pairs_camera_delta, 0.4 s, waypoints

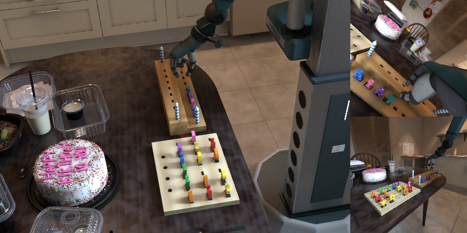R 26 -146 1595, 2 78 63, -99 11 -11, 9, tips 15 30 124, 15 64 125, 6 43 74. Base. Camera 1016, -6 -77 -63

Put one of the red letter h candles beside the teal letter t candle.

position x=-15 y=-19 z=-17 rotation rx=+0.4 ry=+1.3 rz=-1.6 grip=+1 thumb thumb_x=+0 thumb_y=+0 thumb_z=+0 index index_x=+0 index_y=+0 index_z=+0 middle middle_x=+0 middle_y=+0 middle_z=+0 | base forward=+0 left=+0 turn_left=+0.0
